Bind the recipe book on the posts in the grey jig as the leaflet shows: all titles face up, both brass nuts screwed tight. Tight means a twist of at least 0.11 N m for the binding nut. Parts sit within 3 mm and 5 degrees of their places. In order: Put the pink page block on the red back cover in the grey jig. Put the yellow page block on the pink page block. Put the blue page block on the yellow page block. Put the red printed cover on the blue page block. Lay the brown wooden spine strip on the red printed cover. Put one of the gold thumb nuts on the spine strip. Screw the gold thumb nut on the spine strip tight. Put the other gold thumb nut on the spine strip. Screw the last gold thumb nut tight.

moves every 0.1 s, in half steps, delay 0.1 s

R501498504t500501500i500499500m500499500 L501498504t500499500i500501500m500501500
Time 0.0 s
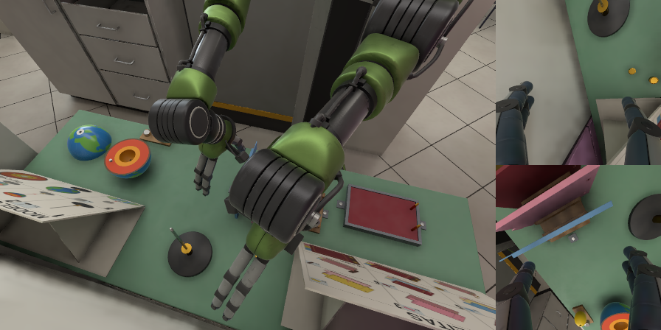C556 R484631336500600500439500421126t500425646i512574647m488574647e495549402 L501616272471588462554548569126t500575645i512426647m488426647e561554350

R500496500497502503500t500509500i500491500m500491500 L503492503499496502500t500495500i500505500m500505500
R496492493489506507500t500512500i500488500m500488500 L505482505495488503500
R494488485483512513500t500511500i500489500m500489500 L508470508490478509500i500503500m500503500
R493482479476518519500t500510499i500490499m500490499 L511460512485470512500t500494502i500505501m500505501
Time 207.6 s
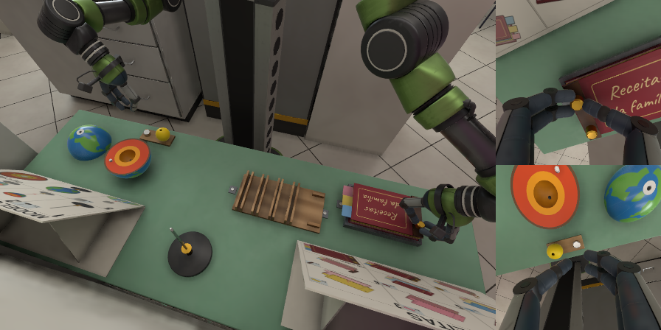C556 R412627387500600500410500544017t500482645i512516646m488516646e431589472 L603652306499600499435501576008t500514629i512488631m488489631e566562357

L500496506502624498500
L502496504502624498500
L502498504502624498500
L502498504500624496500
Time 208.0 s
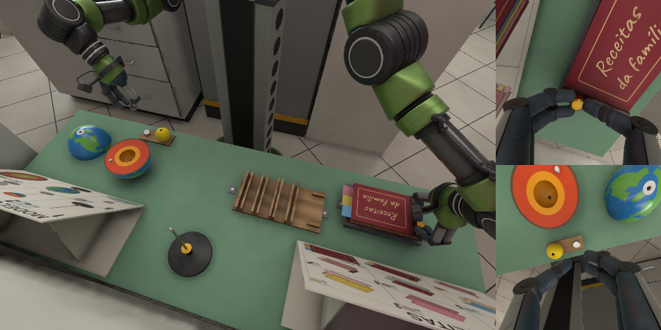C556 R412627387500600500410500544017t500482645i512516646m488516646e431589472 L604651306498600499504501600008t500514629i512487631m488489631e559566356

L502498502500624496500
L504498502500624496500
L504498502500624496500
L504498502500624496500
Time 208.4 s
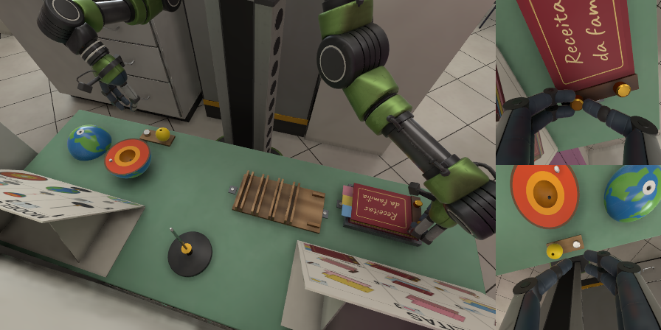C556 R412627387500600500410500544017t500482645i512516646m488516646e431589472 L604651306498600500571501570008t500514629i512487631m488489631e550575365

L502498500500624496500
L502498500498624498500
L502498500498624498500
L500498500498622498500
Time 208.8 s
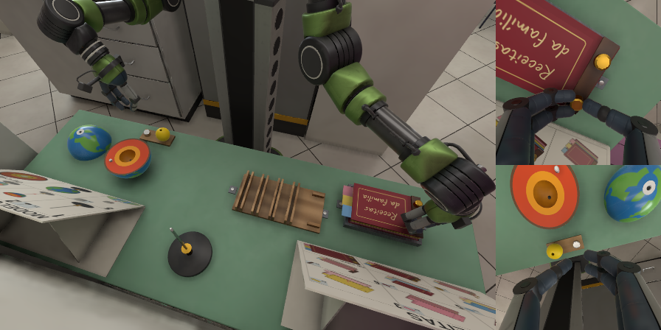C556 R412627387500600500410500544017t500482645i512516646m488516646e431589472 L604651306499600501600501502008t500514629i512488631m488489631e543582376

L500498500498618496500
L500498500496598498500
L500498500496570498500t500496498i500504498m500503499
L500498502496540498500t500498499i500502499m500501499
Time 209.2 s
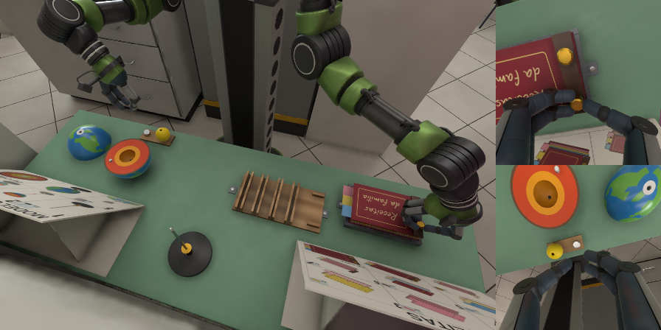C556 R412627387500600500410500544017t500482645i512516646m488516646e431589471 L604651306500600501580501440008t500514629i512487631m488489631e540585385

L500498502498514498500t500501500i500499500m500499500
L500496502500488500500t500502500i500498500m500498500
L500496502500464500500t500504500i500497500m500497500
L500496504500430500500t500505500i500496500m500496500
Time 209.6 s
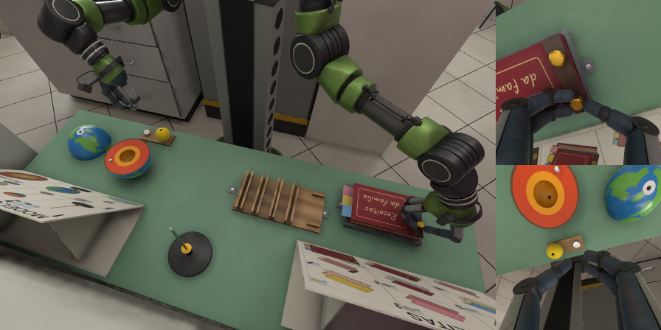C556 R412627387500600500410500544017t500482645i512516646m488516646e431589471 L604651306500600500576500435011t500515630i512486631m488487631e540586386

L500496504500400500500t500506500i500493500m500492499
L500496504500380498500i500495500m500494500
L500496502502370498500
L500496502502368498500m500499500
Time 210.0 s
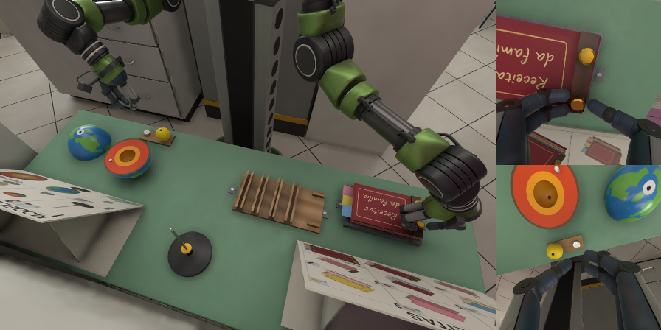C556 R412627387500600500410500544017t500482645i512516646m488516646e431589471 L604651306499600500598501479023t500521630i512480631m488481631e541584382

L500496504502366498500
L500496506502366498500
L500496506502366500500
L498494504502368502500
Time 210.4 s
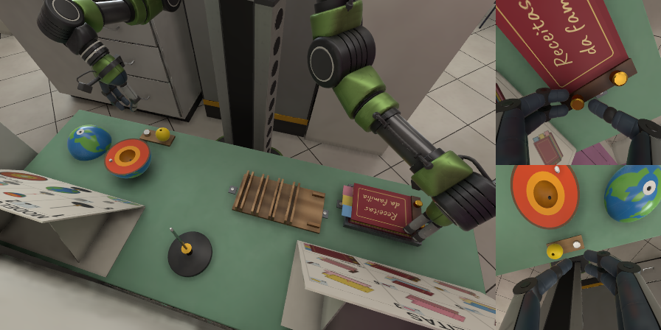C556 R412627387500600500410500544017t500482645i512516646m488516646e431589472 L604651306500600499576500565024t500521630i512480631m488480631e547578369

L498494504502368502500
L496494504502366502500
L496496506502366502500
L496496506502366502500
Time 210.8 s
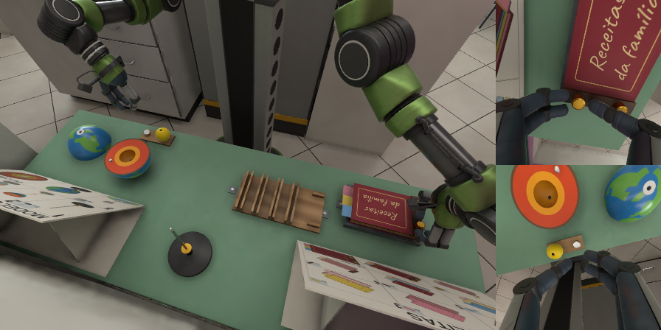C556 R412627387500600500410500544017t500482645i512516646m488516646e431589472 L604651306501600499505501600024t500522630i512480631m488480631e556568358

L496494504502368504500
L496494502500368504500
L496496502500366502500
L496498502498366502500
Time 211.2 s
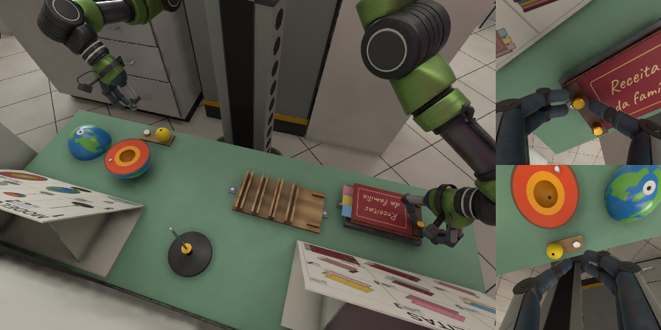C556 R412627387500600500410500544017t500482645i512516646m488516646e431589472 L604651306501600500431500573024t500522630i512480631m488480631e565561355

L498498502498366502500
L498496502498368502500
L498496500498368502500
L498498500496366500500
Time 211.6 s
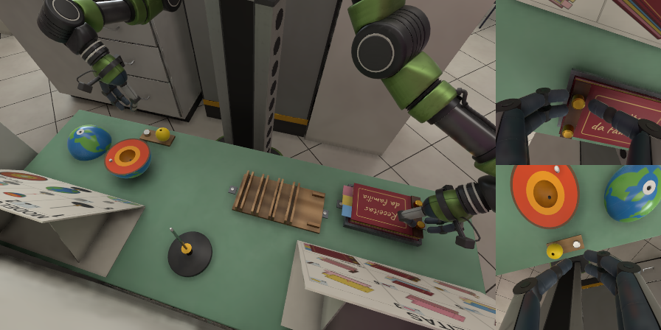C556 R412627387500600500410500544017t500482645i512516646m488516646e431589472 L604651306501600501401501510024t500522630i512480631m488480631e565568364

L498498500496366500500
L498498500496366500500
L498498500498366500500
L500498500498366500500
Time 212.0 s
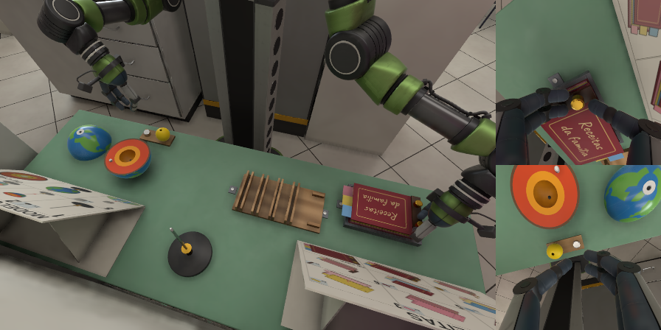C556 R412627387500600500410500544017t500482645i512516646m488516646e431589472 L604651306500600501431501427024t500522630i512480631m488480631e557578376

L500498500498366498500
L502500500498368496500
L500500500498372496500
L502498500496394496500
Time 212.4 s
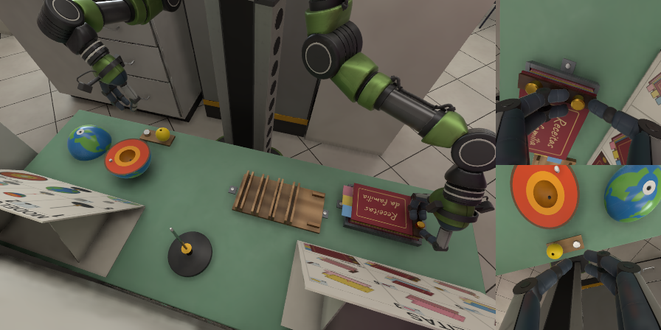C556 R412627387500600500410500544017t500482645i512516646m488516646e431589472 L604651306499600502505502400024t500522630i512480631m488480631e546584385

L500496498496422496500t500497500i500503500m500503500
L500498500498454496500t500495500i500505500m500505500
Lt500495500i500505500m500505500
L500500504500492498500t500495500i500505500m500505500
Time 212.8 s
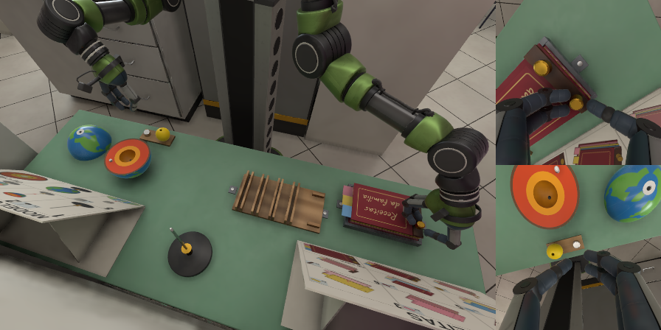C556 R412627387500600500410500544017t500482645i512516646m488516646e431589471 L604651305500600500548500412018t500518630i512482631m488483631e541586387

Lt500495500i500505500m500505500
Lt500495500i500505500m500505500
Lt500497500i500505500m500505500
Lt500499499i500501499m500501499
Lt500497498i500502498m500503498
L500498500500514500500t500494496i500503497m500504497
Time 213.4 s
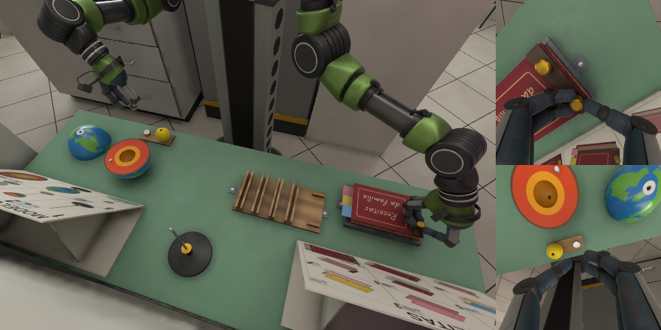C556 R412627387500600500410500544017t500482645i512516646m488516646e431589471 L604651306501600500550500413009t500514630i512488632m488487632e541586387

L500496500500530500500i500504498m500505497
L498496500500560500500t500496498i500503499m500503498
L498496502498588500500
L498496502498606500500
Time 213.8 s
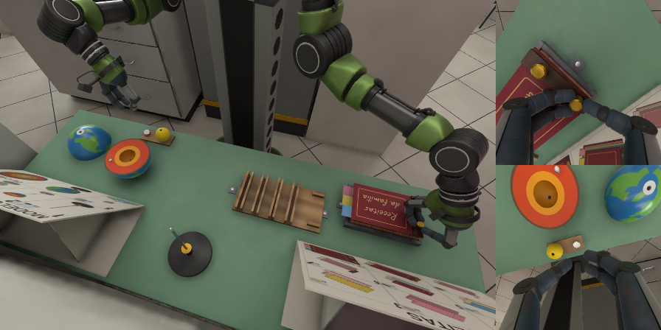C556 R412627387500600500410500544017t500482645i512516646m488516646e431589471 L604652305500600501535501406008t500513629i512487631m488487631e542586387

L498494502498614500500i500503498
L498494502498618502500t500496498i500504498m500504498
L498494502498618502500
L498494502498618502500t500495497
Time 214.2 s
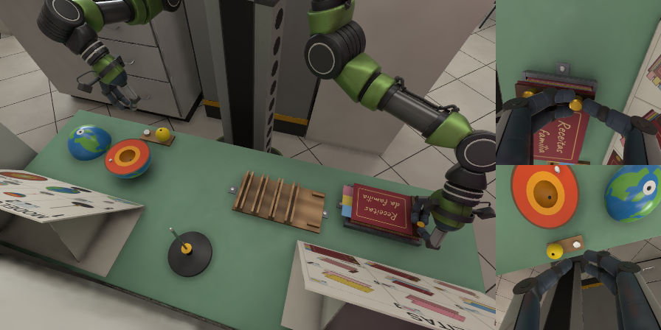C556 R412627387500600500410500544017t500482645i512516646m488516646e431589471 L603652305501600501469501405008t500513629i512487631m488487631e549583383

L498494504498616502500m500505497
L498494504498616502500i500505497
L498494504500616502500
L498494506500618500500
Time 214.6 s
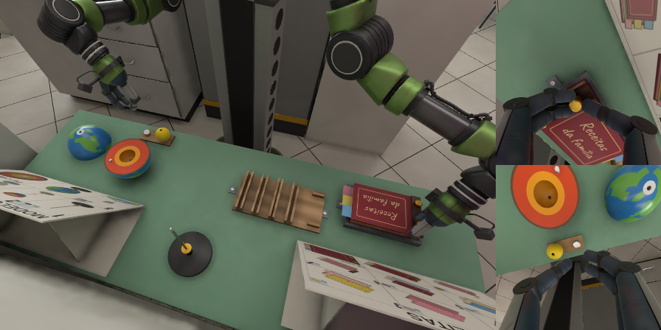C556 R412627387500600500410500544017t500482645i512516646m488516646e431589472 L603652306500600499414500449008t500513629i512488631m488488631e558576374

L498492506500618500500
L498492506502616500500
L500492506502616500500
L500494506502616500500
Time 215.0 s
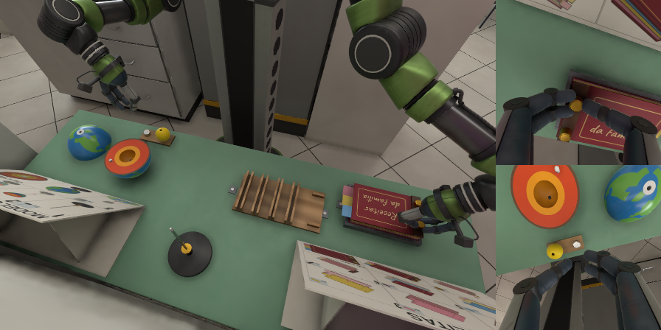C556 R412627387500600500410500544017t500482645i512516646m488516646e431589472 L603652306500600499402500517007t500513629i512488630m488488631e565568364

L502494506502618500500
L502494504502618498500
L502494504502618498500
L502494504500616498500
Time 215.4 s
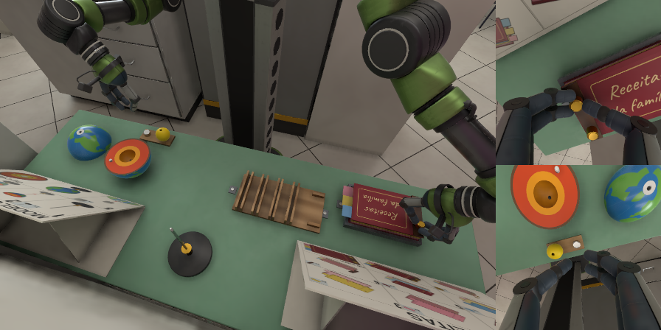C556 R412627387500600500410500544017t500482645i512516646m488516646e431589472 L603652306499600499437500578007t500513629i512488630m488488630e566561355

L502494504500616498500
L502494502500618498500
L502496502500618498500
L504496502500618498500
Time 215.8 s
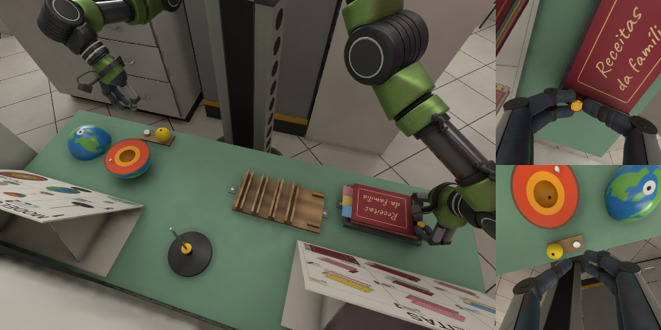C556 R412627387500600500410500544017t500482645i512516646m488516646e431589472 L604652307499600499494501600007t500513629i512488630m488488630e558567357

L504496500500618496500
L502496500500618496500
L502496500500616496500
L502496500498616498500
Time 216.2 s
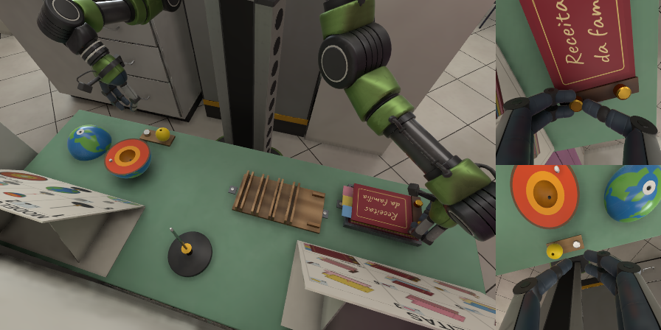C556 R412627387500600500410500544017t500482645i512516646m488516646e431589472 L604652306499600500568500573007t500513629i512488630m488488630e550575365

L502496500498616498500
L500496500498616498500
L500496500498616498500
L498496500498616500500
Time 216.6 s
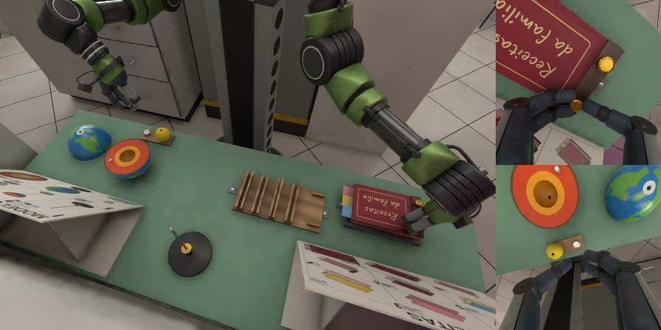C556 R412627387500600500410500544017t500482645i512516646m488516646e431589472 L604652306499600501599501511007t500513629i512488630m488488630e543582377

L498496500498616498500
L498496500498598498500
L498496502498574498500t500496498i500503498m500504498
L498496502498544498500t500498499i500501499m500502499
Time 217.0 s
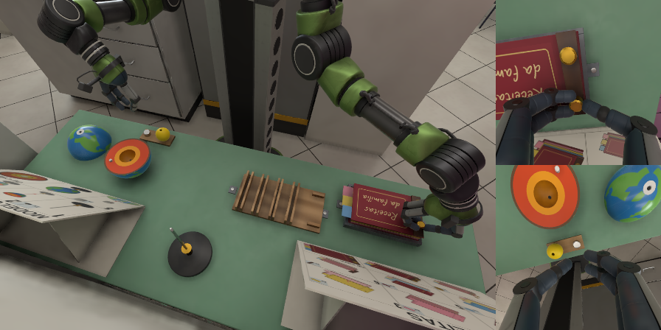C556 R413627387500600500410500544017t500482645i512516646m488516646e431589471 L604652306500600501584501446007t500513629i512488630m488488630e540585385

Lt500501500i500499500m500499500
L500494502500492500500t500502500i500498500m500498500
L500492504500468500500t500503500i500497500m500497500
L498494504500436500500t500504500i500496500m500496500
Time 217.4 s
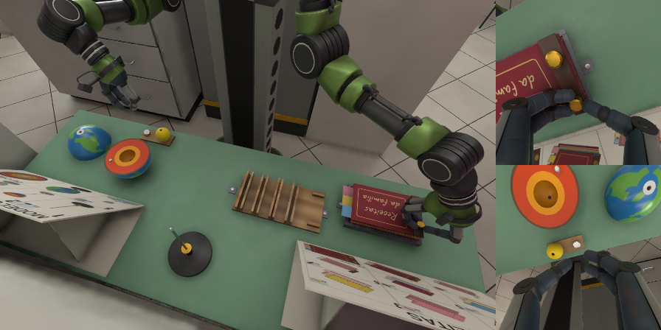C556 R412627387500600500410500544017t500482645i512516646m488516646e431589471 L604651305501600500573500432010t500514629i512487631m488487631e540586386

L498496504500406500500t500507500i500493499m500493499
L498498504502384500500i500495500m500494500
L502496504502372498500m500496500
L502496504502368498500
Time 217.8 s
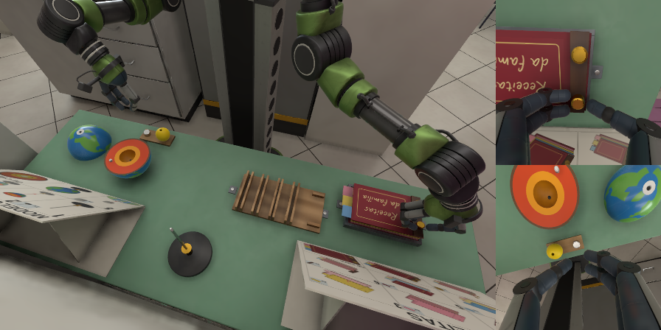C556 R412627387500600500410500544017t500482645i512516646m488516646e431589472 L604651306499600500597501475022t500520629i512481630m488481630e541585382

L500496504502366498500
L500496504502366498500t500500501
L498496504502366500500
L498494506502366500500
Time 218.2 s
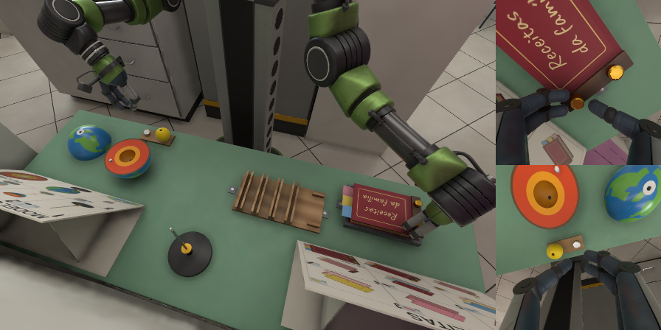C556 R412627387500600500410500544017t500482645i512516646m488516646e431589472 L604651306500600499585500553024t500522629i512480631m488480630e546579370

L498494506502366502500
L498496506502368502500
L496496506502368504500
L496496506502366504500
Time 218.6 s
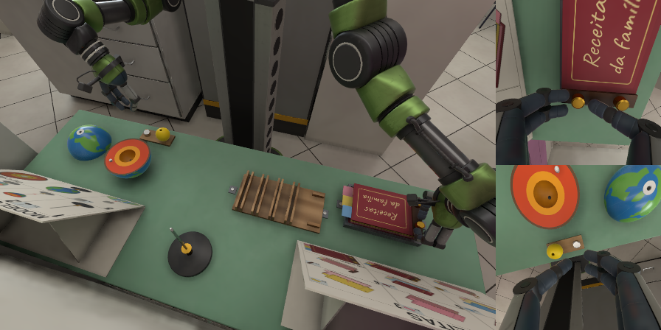C556 R412627387500600500410500544017t500482645i512516646m488516646e431589472 L604651306501600499520501598024t500521630i512480631m488480630e556569359

L496494504502366504500
L496494504500366502500
L496496502500368502500
L494498502498368502500
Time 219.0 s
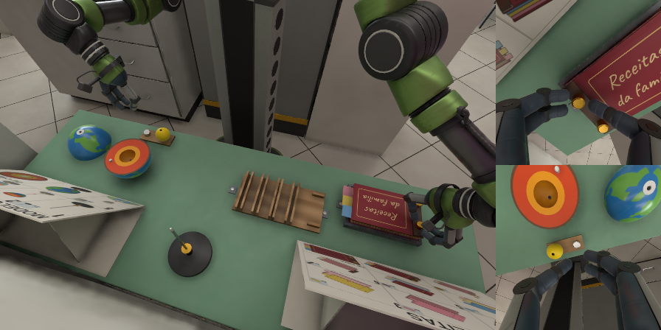C556 R412627387500600500410500544017t500482645i512516646m488516646e431589472 L604651306501600500442501582024t500521630i512480631m488480630e565561355

L496498502498366502500
L496498502498366502500
L498498502498366502500
L498498500496366502500
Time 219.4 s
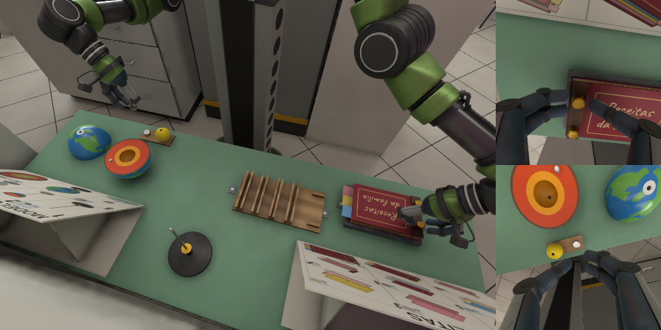C556 R412627387500600500410500544017t500482645i512516646m488516646e431589472 L604651306501600501401501514024t500521630i512480631m488480630e565567363

L498498500496366502500
L498498500496366500500
L498498500498366500500
L500498500498366498500
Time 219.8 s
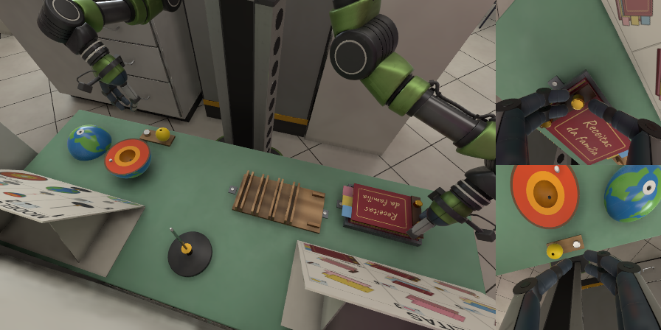C556 R412627387500600500410500544017t500482645i512516646m488516646e431589472 L604651306500600501422501438024t500521630i512480631m488480630e557577375

L500498500496366498500
L500498502496368498500
L500500502498372498500
L500500500498390496500
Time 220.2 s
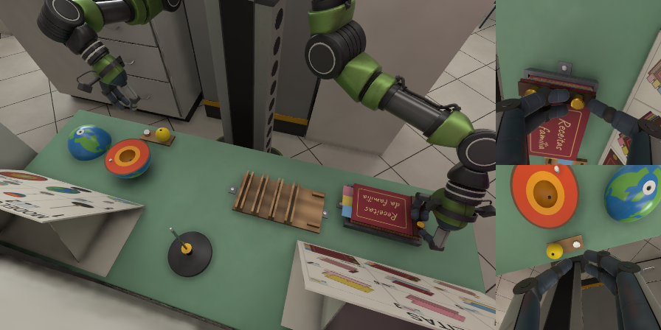C556 R412627387500600500410500544017t500482645i512516646m488516646e431589472 L604651306499600501492501400024t500521630i512480631m488480630e547584385

L500500498498416496500t500499500i500501500m500501500
L500500500498446496500t500495500i500505500m500505500
hold
L500498502t500495500i500505500m500505500
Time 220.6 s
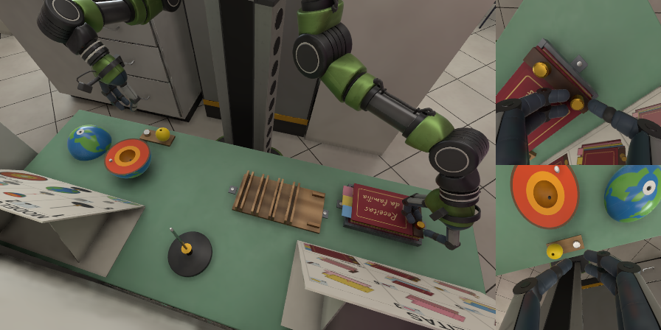C556 R412627387500600500410500544017t500482645i512516646m488516646e431589471 L604651306500600500546500411022t500520630i512481631m488481630e541586387

Lt500495500i500505500m500505500
Lt500495500i500505500m500505500
Lt500495500i500505500m500505500
Lt500499500i500501500m500501500
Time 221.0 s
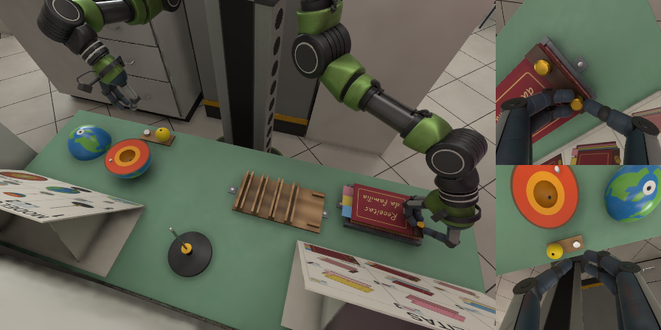C556 R412627387500600500410500544017t500482645i512516646m488516646e431589471 L604651305500600500549500413010t500514630i512487631m488487631e541586387

Lt500497498i500502498m500501499
L498498502500510500500t500495496i500504497m500502498
L498498502498524500500t500493495i500505497m500504497
L498498502500552500500t500494496
L498496502500582500500i500506497m500504498
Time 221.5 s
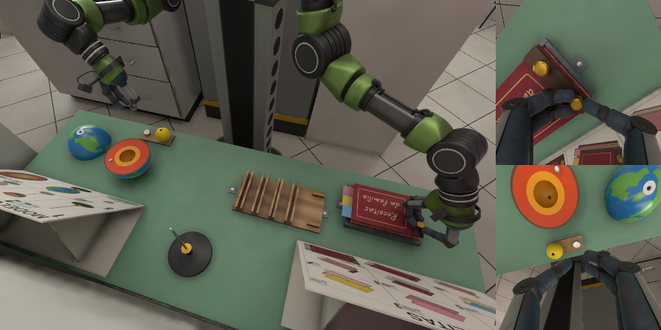C556 R412627387500600500410500544017t500482645i512516646m488516646e431589471 L604651305501600500544500410009t500513629i512487631m488488630e541586387

L498496502498604500500
L498496502498614502500
L498496502496616502500
L498496502498618502500
